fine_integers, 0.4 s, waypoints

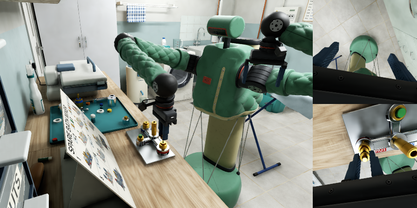R 748 162 953, 0 0 -100, -29 -96 0, 21. L 416 362 1157, -1 0 -100, 50 -86 0, 110. Base. Camera 1226 622 1384, -63 -66 -41, -73 68 2
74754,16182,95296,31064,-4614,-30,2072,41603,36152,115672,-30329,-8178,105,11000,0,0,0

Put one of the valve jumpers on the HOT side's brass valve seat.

74699,16226,94525,31061,-4614,-30,48,41606,36162,115667,-30317,-8175,102,11000,-1,-1,3
